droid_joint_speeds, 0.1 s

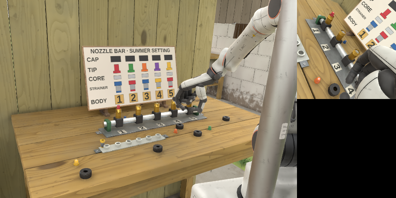R joints 13 4 119 35 55 -107, 564 27 87, 4 4 -100, 67 74 6, 11, tips 24 44 155, 25 90 157, 9 62 105, -14 57 94, -30 56 84. Torso joints 426. Base. Camera -432 534 467, 91 -29 -29, -29 -96 5

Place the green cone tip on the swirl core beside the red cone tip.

[0.53, 0.15, -0.04, -0.07, 0.32, -0.59, 0.92, 0.000, 0.000, 0.000, 0.000, 0.000, 0.000, 0.000, 0.000, 0.000, 0.000, 0.000, 0.000, 0.000, 0.000, 0.000, 0.000, 0.000, 0.000, 0.00]
